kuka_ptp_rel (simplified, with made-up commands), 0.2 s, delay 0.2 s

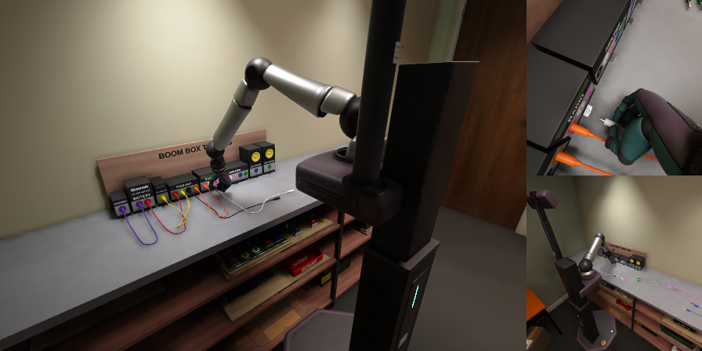R joints -20 70 5 72 141 -33 -26, 651 198 28, 34 44 -83, 0 -88 -47, 0, tips 18 36 106, 19 55 108, 6 46 62, -10 44 55, -22 43 50. Torso joints 807. Base. Camera -315 594 515, 76 -53 -38, -58 -81 -3

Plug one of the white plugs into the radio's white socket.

; hold
